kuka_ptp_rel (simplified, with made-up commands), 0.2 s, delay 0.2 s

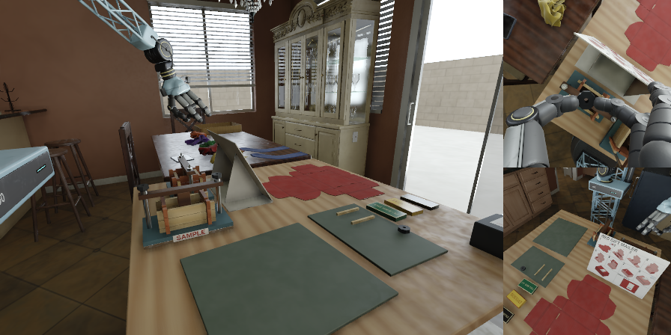R joints -72 35 -31 94 15 38 97, 591 579 340, 30 15 -94, 52 -86 3, 23, tips 0 -26 158, 30 110 168, 0 21 160, -30 116 165. Torso joints 529. Base. Camera 411 -573 439, 37 88 -29, 92 -40 -4

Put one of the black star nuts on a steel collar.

PTP_REL {A1 -0.57, A2 2.50, A3 0.99, A4 0.52, A5 1.71, A6 -2.86, A7 -1.51}
GRIP(8.4)
